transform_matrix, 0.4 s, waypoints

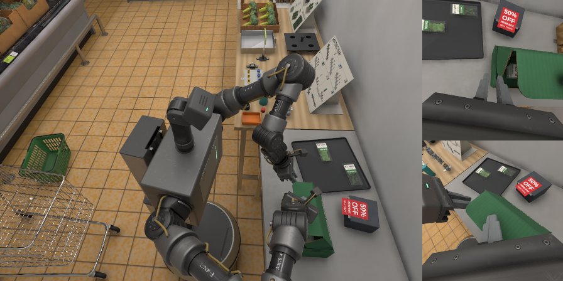R 490 -1 1091, 26 66 -71, 93 -37 0, 0. L 456 113 1039, 52 2 -85, 9 -100 3, 17. Base. Camera 319 -451 1961, -22 57 -79, 96 29 -5
right matrix: 0.260 0.930 0.259 0.490 0.657 -0.367 0.659 -0.001 0.708 -0.001 -0.706 1.091; gripper: 0.000
left matrix: 0.848 0.088 0.523 0.456 0.089 -0.996 0.023 0.113 0.523 0.027 -0.852 1.039; gripper: 0.017
base: 0.000 0.000 0.000

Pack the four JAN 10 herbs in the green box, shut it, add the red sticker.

right matrix: 0.260 0.930 0.259 0.477 0.657 -0.367 0.658 -0.004 0.707 -0.001 -0.707 1.070
left matrix: 0.868 -0.082 0.490 0.478 0.062 -0.961 -0.270 0.128 0.492 0.265 -0.829 1.026; gripper: 0.035
